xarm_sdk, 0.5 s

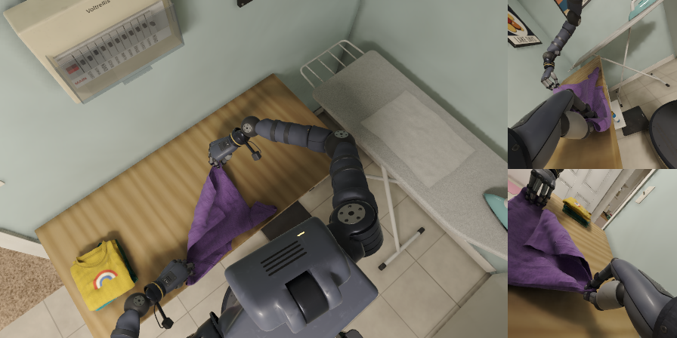R 565 -143 67, 5 20 -98, 25 95 21, 0, tips 17 37 125, 22 50 126, 9 50 127, -13 46 122, -27 49 110. L 308 166 30, 0 -35 -94, -17 92 -34, 0, tips 13 -42 125, 22 -49 125, 6 -52 126, -13 -48 123, -27 -49 109. Base. Camera 81 70 1266, 30 -24 -92, -62 -78 0
right.set_servo_cartesian([565.3, -143.5, 67.0, 167.9, -0.1, 165.2])
right.set_gripper_position(0)
right.move_thumb(16.7, 37.3, 125.1)
right.move_index(22.3, 49.8, 125.5)
right.move_middle(8.5, 49.9, 127.0)
right.move_ring(-12.8, 46.5, 122.0)
right.move_little(-27.1, 49.3, 109.6)
left.set_servo_cartesian([307.7, 166.3, 29.6, -159.9, -3.1, -170.9])
left.set_gripper_position(0)
left.move_thumb(13.0, -41.6, 124.5)
left.move_index(21.6, -48.8, 125.2)
left.move_middle(5.8, -51.9, 126.1)
left.move_ring(-13.1, -48.4, 122.6)
left.move_little(-27.2, -49.1, 109.3)
base.move(0.0, 0.0, 0.0)

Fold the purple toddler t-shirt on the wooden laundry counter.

right.set_servo_cartesian([565.5, -143.8, 67.4, 167.9, -0.1, 165.2])
right.move_thumb(19.2, 73.2, 107.1)
right.move_index(18.2, 29.5, 115.7)
right.move_middle(4.7, 37.5, 120.0)
right.move_ring(-12.7, 47.3, 122.0)
right.move_little(-27.5, 49.7, 109.6)
left.set_servo_cartesian([306.9, 173.6, 31.2, -159.8, -3.2, -170.8])
left.set_gripper_position(392)
left.move_thumb(14.9, -14.7, 124.1)
left.move_index(20.6, -76.3, 125.7)
left.move_middle(3.6, -74.6, 126.0)
left.move_ring(-12.6, -74.3, 122.1)
left.move_little(-28.1, -77.5, 109.4)
